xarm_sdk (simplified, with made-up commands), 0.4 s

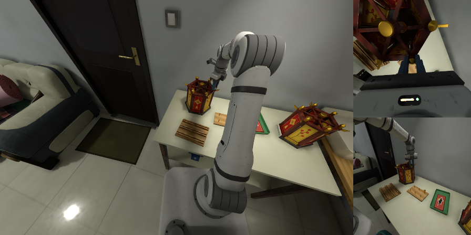R 660 -69 206, 1 0 -100, 75 -67 1, 18. Base. Camera -1 154 706, 62 3 -79, 5 -100 0
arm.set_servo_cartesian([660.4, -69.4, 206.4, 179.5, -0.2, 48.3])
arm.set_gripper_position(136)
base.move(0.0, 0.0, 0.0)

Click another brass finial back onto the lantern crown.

arm.set_servo_cartesian([660.7, -69.4, 199.3, 179.5, -0.1, 48.3])
arm.set_gripper_position(3)
base.move(-0.3, 0.0, 0.0)
